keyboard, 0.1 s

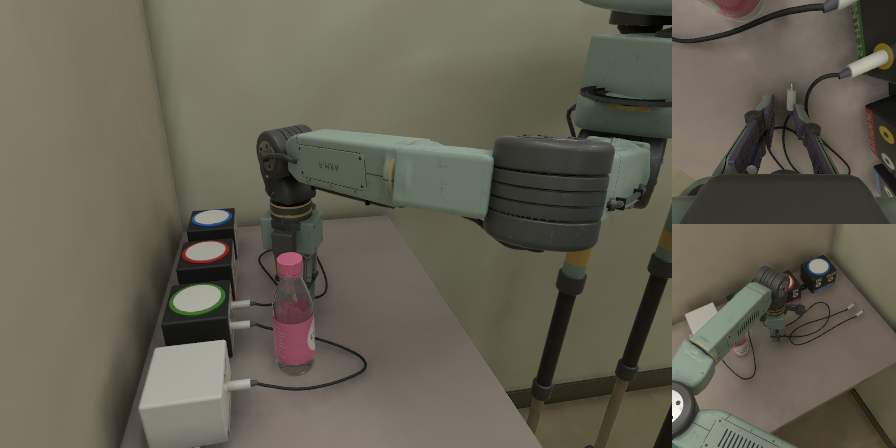R -70 431 627, 0 100 0, -96 0 27, 24. Base. Camera 464, 0 43 90, 100 1 0

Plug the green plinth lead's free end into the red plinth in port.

> a2 f2 w1
